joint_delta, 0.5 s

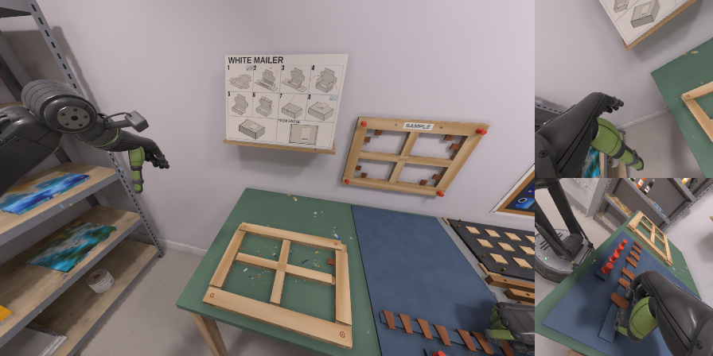R joints 61 91 -94 68 143 -75 -120, 280 -557 16, 1 4 -100, 21 98 4, 8, tips 17 30 107, 18 63 108, 7 44 64, -9 41 57, -21 40 52. L joints 94 64 -61 102 76 -91 35, 502 329 338, 1 0 -100, -100 0 -1, 96, tips 15 12 123, 21 -106 124, 4 -106 125, -13 -107 122, -28 -104 102. Torso joints 400. Base. Camera 110 3 590, 84 4 -54, 5 -100 0

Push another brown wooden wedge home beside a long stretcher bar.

R575576506644464580697492t500508497i501493496m500501498r499503499l500501499 L501499500499500499500500 B500500500
